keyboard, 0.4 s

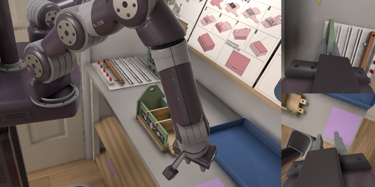R 190 550 538, 28 87 41, 82 0 -57, 34. L 103 589 1362, 23 91 -33, -91 7 -42, 14. Base. Camera 734, 4 53 85, 100 -7 0

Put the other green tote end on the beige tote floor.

L> a3 r17 s2 x13
